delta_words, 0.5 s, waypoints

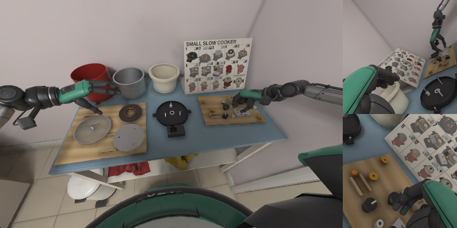R 348 436 384, 0 100 0, -48 0 88, 25, tips 15 27 124, 24 66 126, 6 67 125, -10 40 66, -21 39 60. L -242 322 309, 52 81 28, -71 59 -38, 96, tips 15 12 123, 21 -106 124, 4 -106 125, -13 -107 122, -28 -104 102. Base. Head -9 48. Camera 514, 1 79 62, 100 -1 0

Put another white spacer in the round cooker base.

R left 6 down 52 near 6 tipaway 0 close 2t501501501i500499501m500500500r500500500l500500499 L up 1 B500500500
